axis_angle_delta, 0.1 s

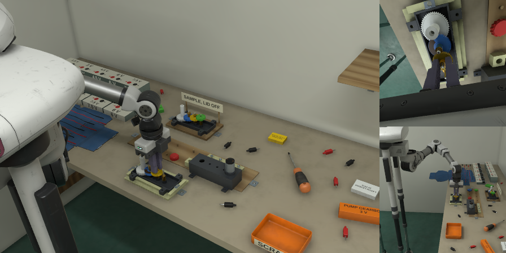R 618 -29 60, -1 -1 -100, 99 -13 -1, 11. Camera -229 -677 892, 72 44 -55, 49 -87 -6

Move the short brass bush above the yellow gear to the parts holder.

position: 0.0 0.0 0.6; gripper: 0.9
